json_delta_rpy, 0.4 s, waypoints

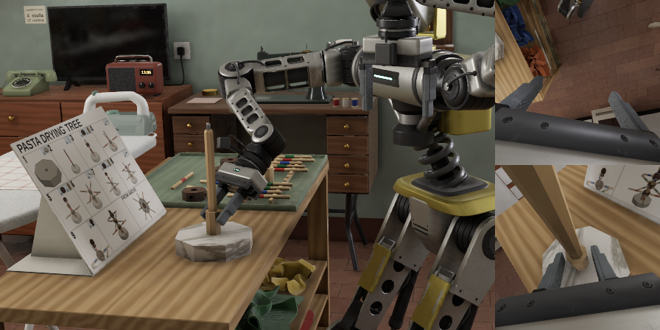R 516 -16 873, 73 23 -64, 31 -95 0, 44. L 300 345 1135, 0 0 -100, -42 91 0, 110. Base. Camera 1076 1549 1391, -37 -90 -24, -92 39 -4

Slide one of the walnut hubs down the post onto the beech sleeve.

{"right": {"position": {"x": -29.2, "y": -11.8, "z": 25.8}, "rotation": {"roll": 0.2, "pitch": 0.5, "yaw": -0.8}}, "left": {"position": {"x": -0.1, "y": 0.0, "z": 0.1}}}
